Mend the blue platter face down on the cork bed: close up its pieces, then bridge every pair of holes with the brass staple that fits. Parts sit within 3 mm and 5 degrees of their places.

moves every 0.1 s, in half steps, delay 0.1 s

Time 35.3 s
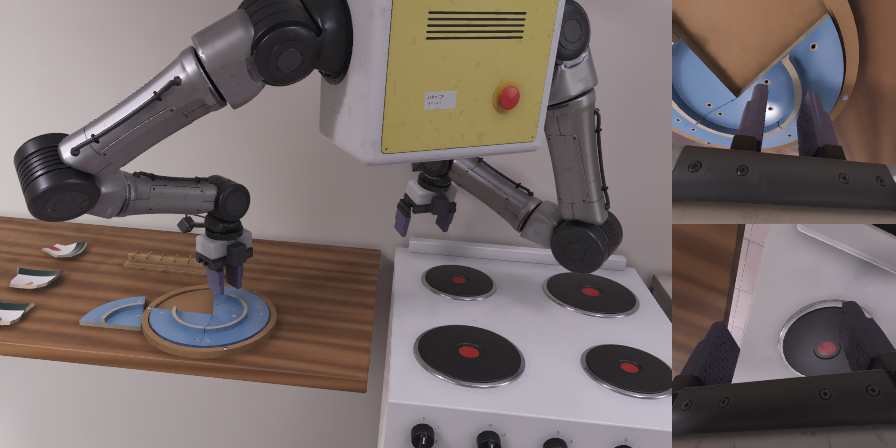C523 R554646594489598518591503542094e621623537 L454659543500600500575500567030e404585485

L405488474500586500500
L403494475500588500500
L403498475500588500500
L403502475500588500500
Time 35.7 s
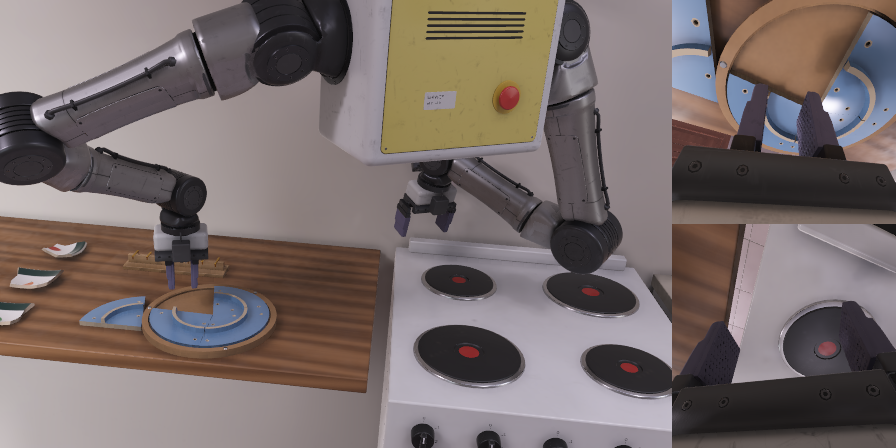C523 R554646594489598518591503542094e621623537 L434656538500600500599500513030e397569478

L405506476500586500500
L413510478500580500500
L424514480500568500500e494472492
L444516487500550500500
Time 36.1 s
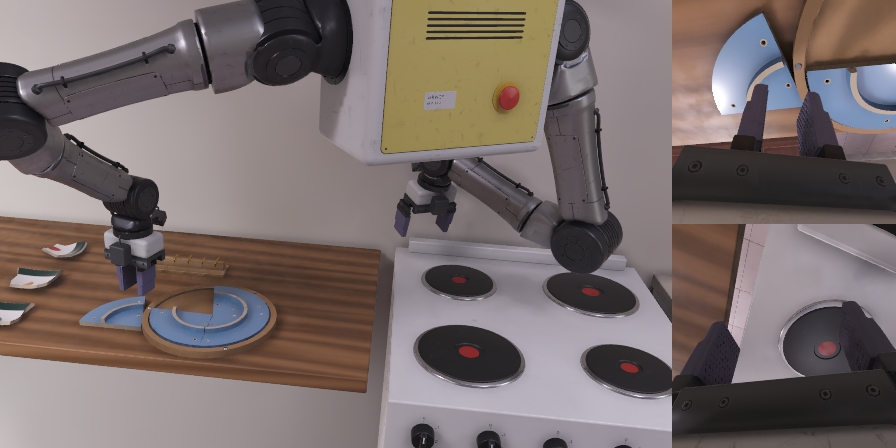C523 R554646594489598518591503542094e621623537 L414657533501600500589499454030e394559473

L465518492500532502500
L485516494500516502500
hold
L500500502500502500500
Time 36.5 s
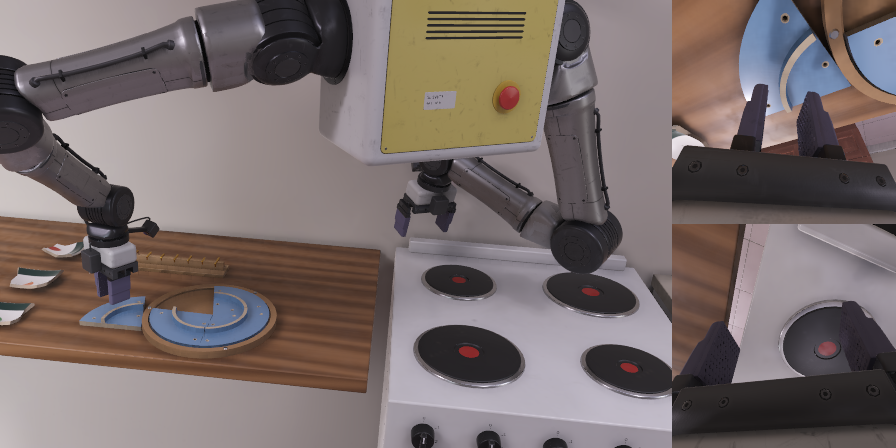C523 R554646594489598518591503542094e621623537 L406661531500600500574500433030e394558473

hold
L500500500
hold
L501504502
L506510508
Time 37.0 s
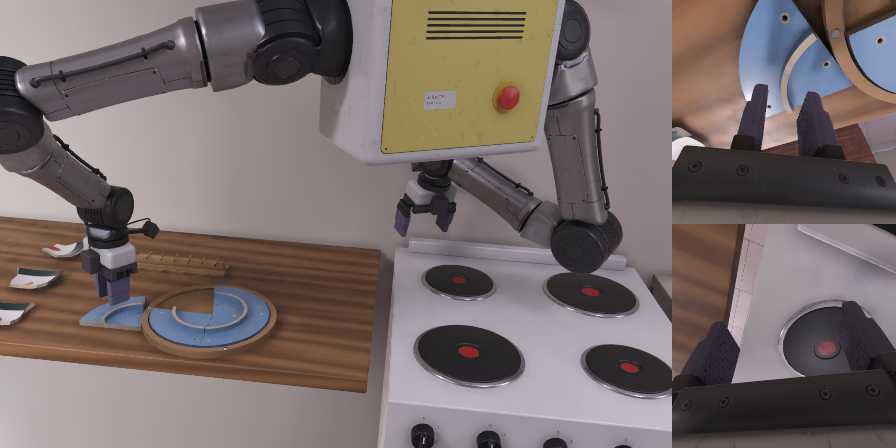C523 R554646594489598518591503542094e621623537 L406661531500600500573500432030e394558473

L510522511
L508534508
L503536505
L501526502
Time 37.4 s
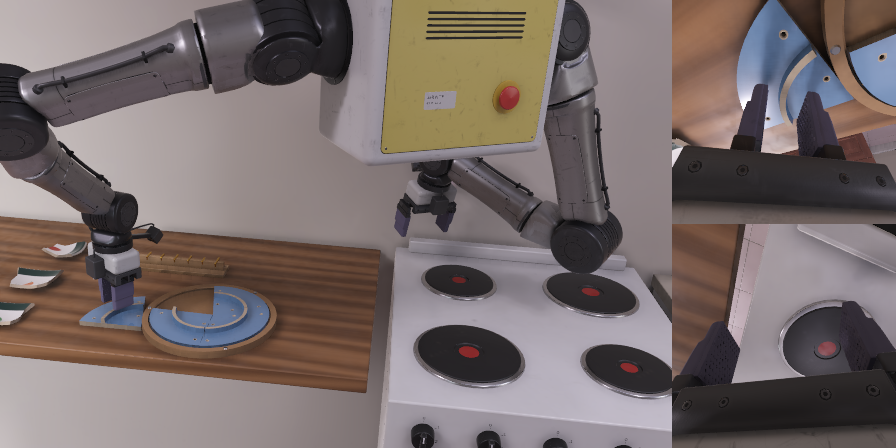C523 R554646594489598518591503542094e621623537 L407665532500600500573500432030e394562475

L500514500500500500470
hold
hold
hold
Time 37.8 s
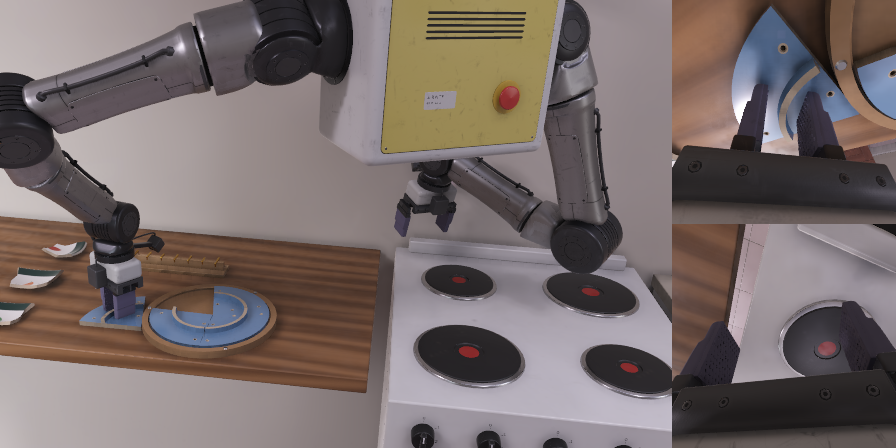C523 R554646594489598518591503542094e621623537 L408669533500600500573500432030e395564477

hold
hold
hold
hold
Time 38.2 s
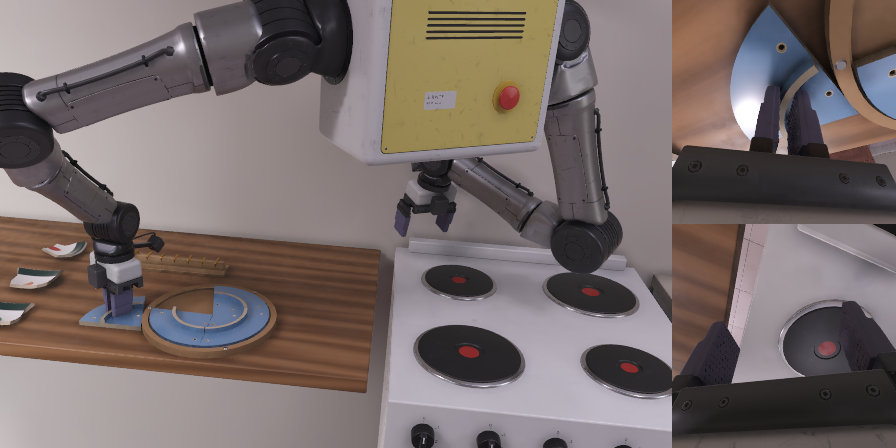C523 R554646594489598518591503542094e621623537 L408669533500600500573500432012e395564477

L500492500
L500480500
L505458503
L517434508
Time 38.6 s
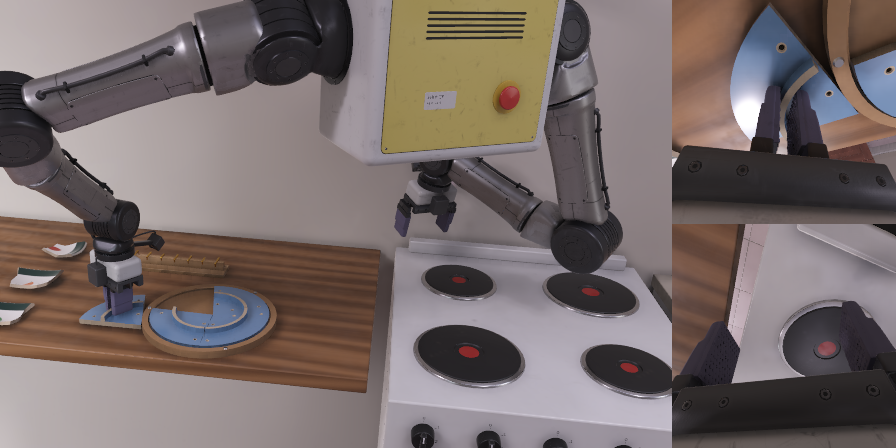C523 R554646594489598518591503542094e621623537 L408667533500600500573500432011e395563476

L547430519
L583448530500504500500
L610476540500506500500
L616500541500506498500
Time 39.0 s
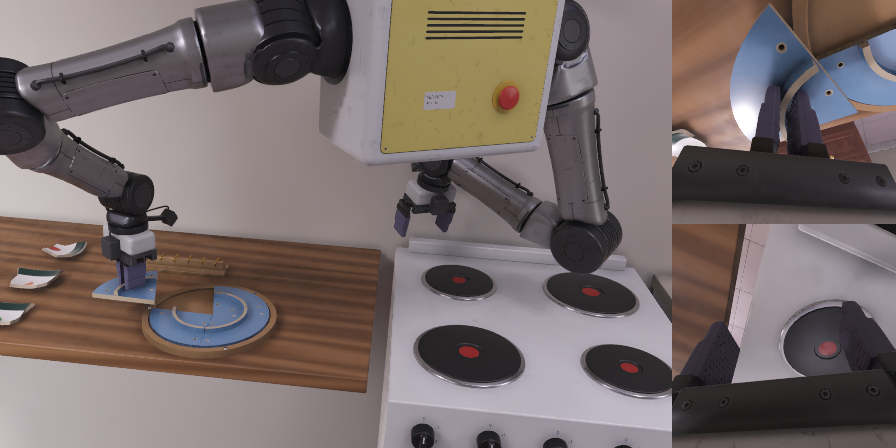C523 R554646594489598518591503542094e621623537 L417655536500600500573500431011e394560475

L599518535500504498500
L566530524e514548544
L536532513
L513524505
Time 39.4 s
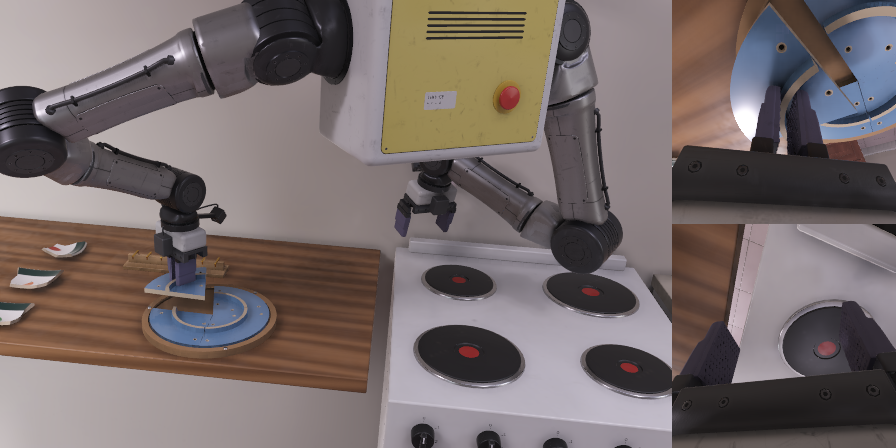C523 R554646594489598518591503542094e621623537 L437657543500600500571500429011e396571485

L502514500
hold
hold
L500500500
